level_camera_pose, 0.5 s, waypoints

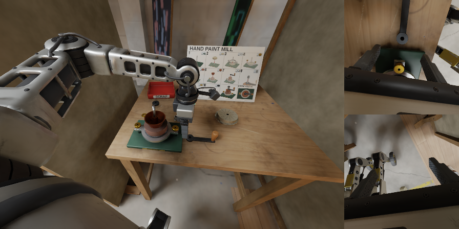R 441 257 -36, 0 100 0, 91 0 -42, 110. L 58 330 300, 8 100 -2, -24 0 -97, 87. Base. Head 25 42. Camera 412, 0 67 74, 100 0 0
R610564241500600500591500458110 L514582325508600498476500403087 B500500500 E500500

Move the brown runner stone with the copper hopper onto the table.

L490566328531587462422500437107
